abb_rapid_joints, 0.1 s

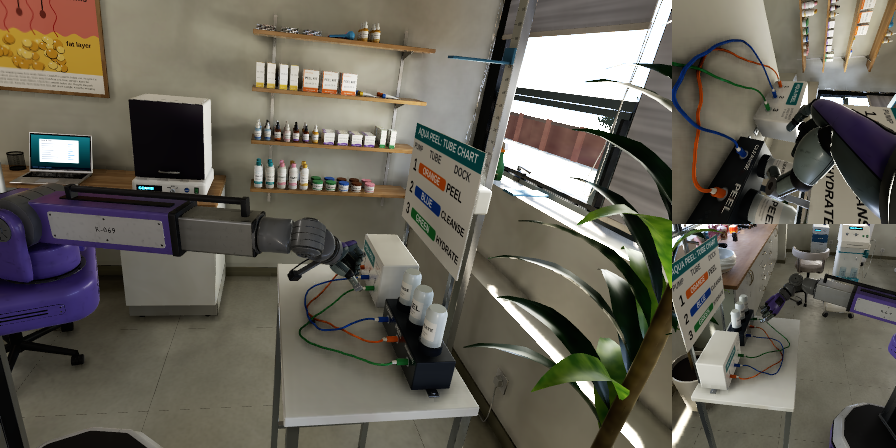R joints 39 94 137 49 -66 -126, 699 -348 1035, 62 -34 -71, 47 88 0, 36, tips 15 10 113, 15 85 113, 6 36 87, -9 31 79, -18 32 70. Torso joints 648. Base. Camera 172 -1052 1523, 50 79 -37, 86 -50 9
MoveAbsJ [38.6,93.8,136.6,49.4,-65.9,-125.8], vmax, fine, tool0;
g_MoveTo 36.0;
Set_thumb [14.8,9.8,113.3];
Set_index [14.8,85.2,113.3];
Set_middle [6.5,36.3,87.0];
Set_ring [-9.0,31.4,78.9];
Set_little [-18.0,32.0,70.1];
Set_torso [647.5];
Set_base [0.0,0.0,0.0];

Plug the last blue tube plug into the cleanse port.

Stop;
